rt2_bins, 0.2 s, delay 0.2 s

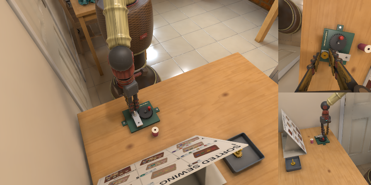R 620 -409 58, -1 0 -100, 100 -6 -1, 30. Camera 1016 -604 714, -52 32 -79, 62 78 -9

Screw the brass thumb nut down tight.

0 128 128 128 129 127 209 196
